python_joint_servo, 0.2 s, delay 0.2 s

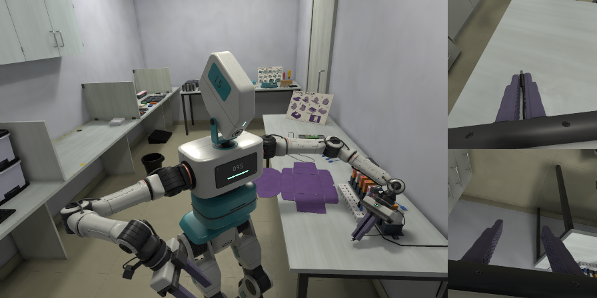R joints 134 91 -121 114 -67 72 148, 427 -330 222, 33 47 -82, -82 57 0, 70. L joints 84 61 -106 58 -41 86 -117, 456 378 48, -15 -65 -75, -97 23 -1, 9. Torso joints 322. Base. Camera 872 -534 860, -76 50 -40, 57 82 -6
right.servo_j([2.345, 1.586, -2.113, 1.989, -1.167, 1.261, 2.577])
right.gripper.move(0.070)
left.servo_j([1.460, 1.069, -1.854, 1.014, -0.721, 1.501, -2.034])
left.gripper.move(0.009)
torso.move(0.322)
base.move(0.000, 0.000, 0.000)

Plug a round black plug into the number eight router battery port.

left.servo_j([1.808, 1.226, -1.871, 1.485, -1.183, 1.467, -1.621])
left.gripper.move(0.000)
